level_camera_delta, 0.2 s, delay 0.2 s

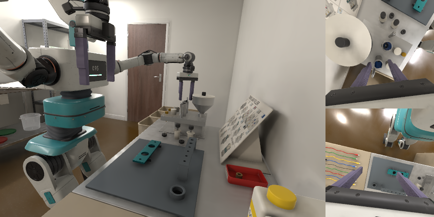R -194 47 528, 0 100 0, 22 0 97, 128. L 160 190 1089, 0 100 0, -96 0 -29, 62. Base. Camera 394, 1 24 97, 100 -6 0

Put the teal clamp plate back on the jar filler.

R500500500 L429474432500512500500 B500500500
